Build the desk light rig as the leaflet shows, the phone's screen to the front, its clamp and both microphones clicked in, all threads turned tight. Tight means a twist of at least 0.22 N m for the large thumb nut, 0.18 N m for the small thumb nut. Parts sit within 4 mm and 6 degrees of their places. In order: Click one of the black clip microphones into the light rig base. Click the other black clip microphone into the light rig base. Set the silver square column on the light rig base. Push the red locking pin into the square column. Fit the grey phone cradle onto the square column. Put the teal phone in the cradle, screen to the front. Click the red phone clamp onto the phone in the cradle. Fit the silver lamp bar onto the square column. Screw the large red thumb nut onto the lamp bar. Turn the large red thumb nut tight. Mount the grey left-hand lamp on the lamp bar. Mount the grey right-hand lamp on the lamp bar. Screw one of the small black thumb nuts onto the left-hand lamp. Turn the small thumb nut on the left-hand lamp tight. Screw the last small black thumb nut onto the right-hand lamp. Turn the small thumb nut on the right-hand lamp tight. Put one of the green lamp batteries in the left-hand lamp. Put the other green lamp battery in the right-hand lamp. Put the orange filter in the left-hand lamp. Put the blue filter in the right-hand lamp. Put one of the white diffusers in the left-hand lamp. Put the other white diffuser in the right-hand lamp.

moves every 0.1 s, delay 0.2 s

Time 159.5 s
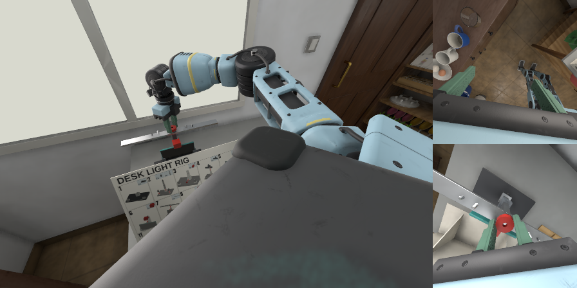C543 R451601381499600501546500589032e524534355 L360559192500600500566500575110e405510130 E451543

R500501499499553500500
R500501499499554500500
R500501499500554500500e497492498
R500501499500554500500
R500501500499554500500
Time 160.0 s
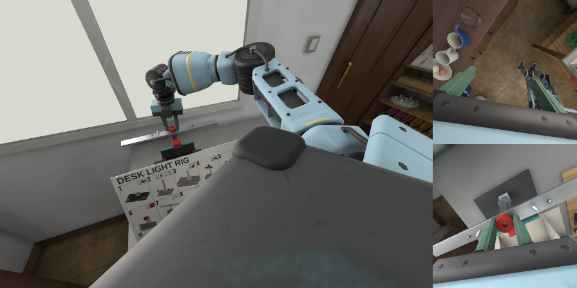C543 R451601381499600501600501506032e523533355 L360559192500600500566500575110e405510130 E451543

R501501500499553501500
R500501500499553500500
R500501500499554500500
R500501499500554500500
R500501499500541500500
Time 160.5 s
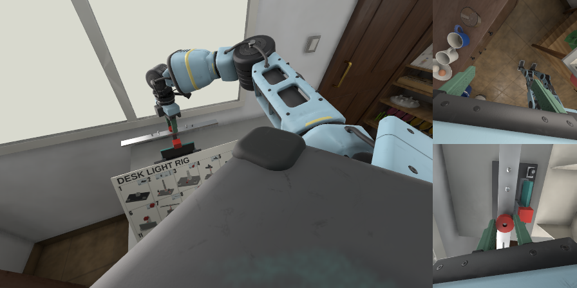C543 R451601380499600500557501418032e522529354 L361559192500600500566500575110e405510129 E451543

R500501500500519500500
R500501500499505500510
hold
hold
hold
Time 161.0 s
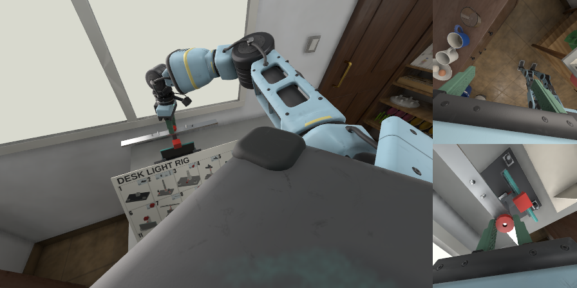C543 R451601380499600500501500400034e522528354 L361559192500600500566500575110e405510130 E451543

R500499500500487500500e499497499
R500500500500466500500
R500500500500451500500
R500501501500447499500
R500500501501446499500
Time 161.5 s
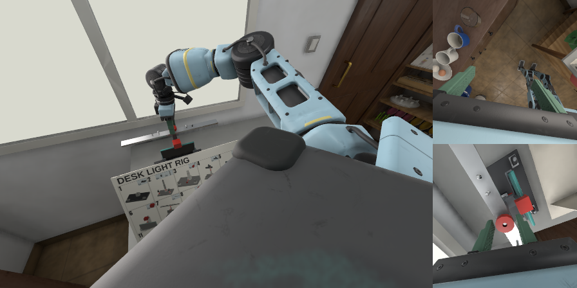C543 R451601380499600500526500403042e522528354 L361558192500600500566500575110e405510129 E451543

R499500500501446500500
R500500500500447500500
R500500500500447500500
R500500500500446500500e500502501
R500501500500446499500
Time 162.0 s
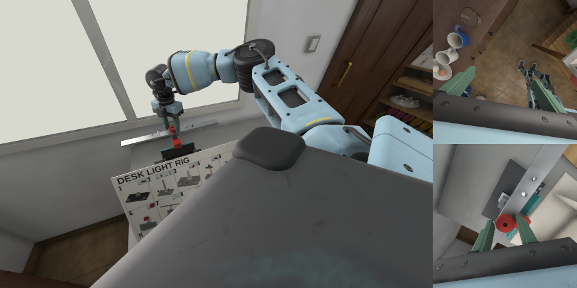C543 R451601380500600500596500471042e523532355 L361558192500600500566500575110e405510129 E451543

R499500500500446499500
R500500500500447500500
R500500500500447500500
R500501500500447500500
R499500500500447500500e500501500
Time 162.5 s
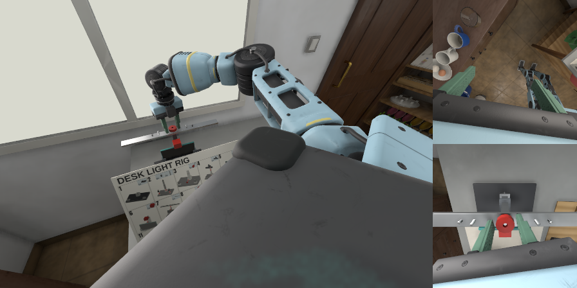C543 R451601380500600500574500568042e524534355 L361559192500600500566500575110e406510129 E451543

R500500500500446499500
R500500499500446499500
R500501499500447500500
R500500500500447500500
R500500500500446500500
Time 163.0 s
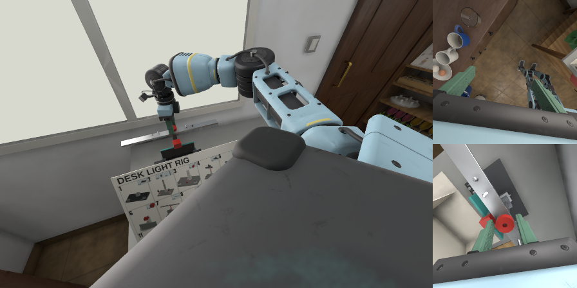C543 R451602380500600500480500598042e524536356 L361559192500600500566500575110e405510130 E451543

R500500500500446499500e500501500
R500500500500447499500
R500500500500447500500
R501500500500446500500
R501500500500446499500
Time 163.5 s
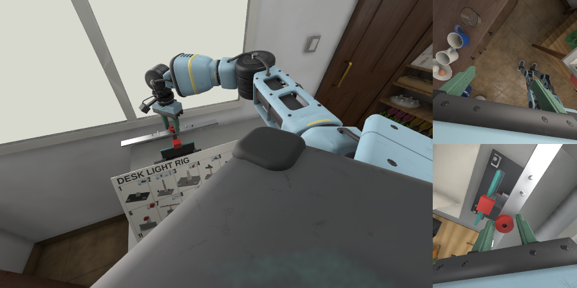C543 R451601380500600500406500534042e524537356 L361558192500600500566500575110e406510129 E451543

R500500500500447499500e499500499
R500501500500459500500
R499500500500480500500
hold
hold
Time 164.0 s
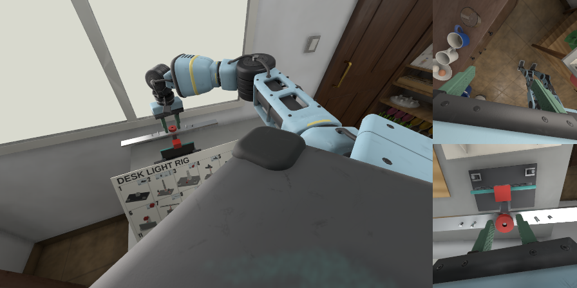C543 R451601380499600500418500443042e525538356 L360559192500600500566500575110e405510130 E451543

hold
R501500500500478500500
R501500500500458500500
R500500500500470500500
R499500500500490500500
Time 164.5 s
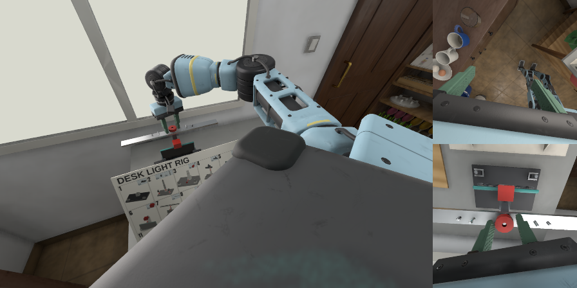C543 R451602380500600500430500429042e525539356 L360559192500600500566500575110e405510130 E451543

hold
R500500500
R500500500500500500482
hold
hold
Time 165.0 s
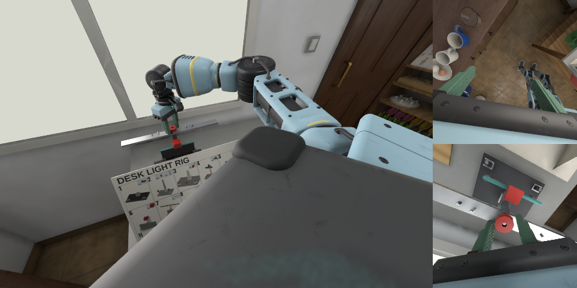C543 R451602380499600500451500413042e525540356 L360559192500600500566500575110e405510130 E451543

hold
R500500500500504500500
R500500500500523500500
R500500499500543500500e500495500
R500500499500552500500
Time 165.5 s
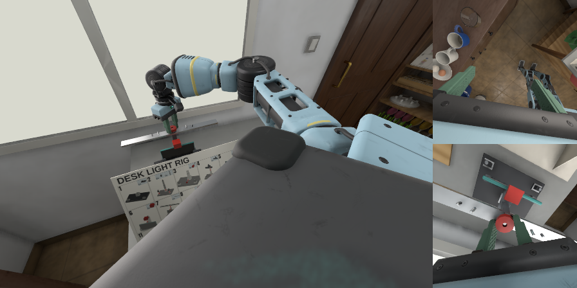C543 R451602380499600500449500414032e525540356 L360559192500600500566500575110e405510130 E451543

R501500500500553500500
R501500500500553500500
R501500500500554500500
R501500500499554500500e498495498
R500500500499554500500
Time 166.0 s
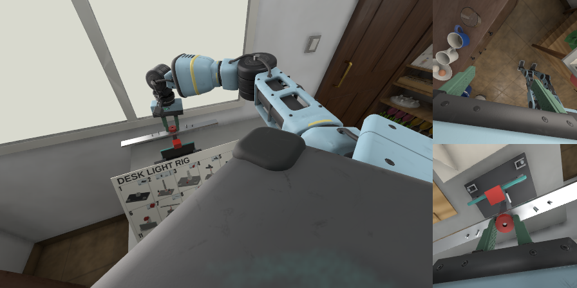C543 R452601380499600501401499489032e525538356 L361558192500600500566500575110e406510129 E451543

R500500500499554499500
R500500499500553499500
R501500499500553500500
R501500500499554500500
R501500500499554500500e498495499
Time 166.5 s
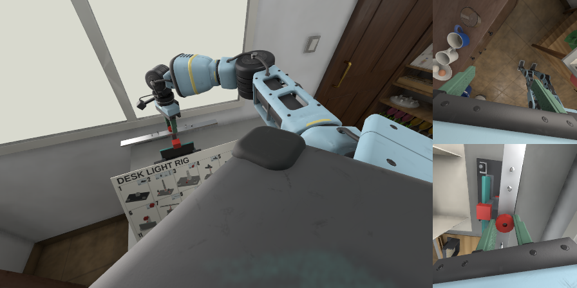C543 R451602380499600501439499580032e524537356 L360559192500600500566500575110e405510130 E451543

R501500499499554500500
R500500499499554500500
R500500499499553500500
R500500500499553500500
R501500500499554500500e499494499
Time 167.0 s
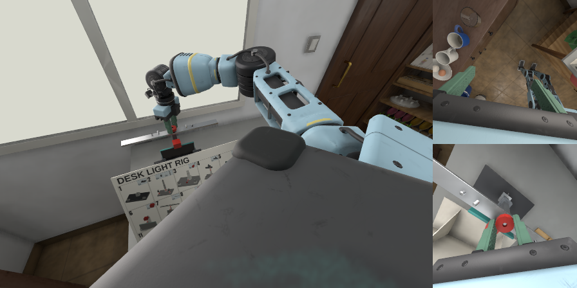C543 R451602380499600501537500593032e524535355 L361559192500600500566500575110e405510130 E451543

R501500499500554500500
R500500499500553500500
R500500500500553500500
R500500500500554500500
R501500500500554500500e497494498
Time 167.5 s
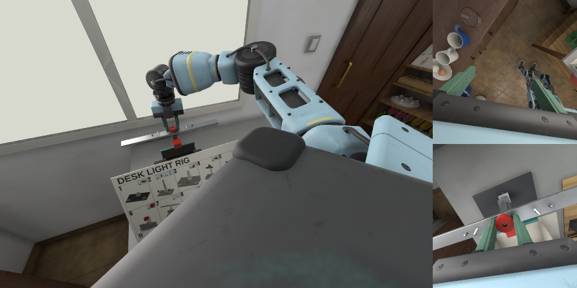C543 R452602380499600501599500517032e524532355 L361558192500600500566500575110e406510129 E451543

R501500500500554500500
R501500500500554500500
R501500500499553500500
R501500500499553500500
R500500499499550499500e495493497
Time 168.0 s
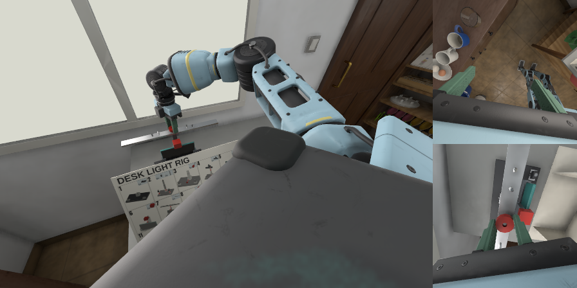C543 R452602380499600501565501424032e523530354 L361559192500600500566500575110e405510129 E451543

R500500499499531499500
R500500499500510499510
hold
R500500500499500500500
hold
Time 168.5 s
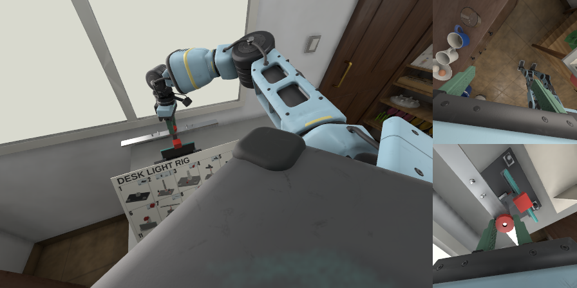C543 R452602380500600501502501400036e522528353 L361558192500600500566500575110e406510129 E451543

R500500500500496500500
R500500500500477500500
R500500500500457500500
R501500501500448499500
R500500500500446499500
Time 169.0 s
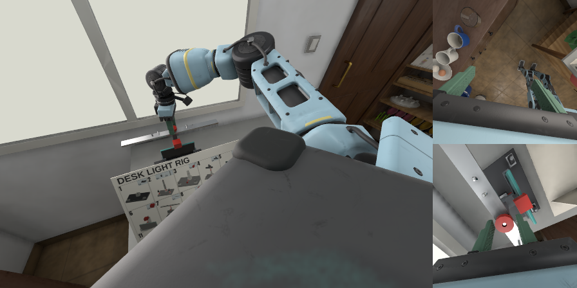C543 R452602380499600500517500402042e522528354 L361558192500600500566500575110e406510129 E451543

R500500500500447500500
R500500500500447500500e501502500
R500500501500446500500
R499500500500446500500
R500502500500446499500
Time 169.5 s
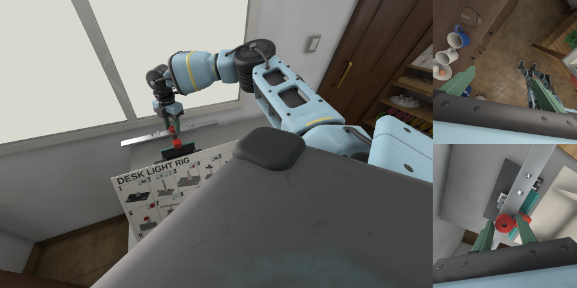C543 R452602380500600500593500462042e523531355 L361559192500600500566500575110e405510129 E451543

R500499500501446500500
R500500500500447500500
R500500499500447500500
R499500500500446500500e500501500
R499500500500446499500
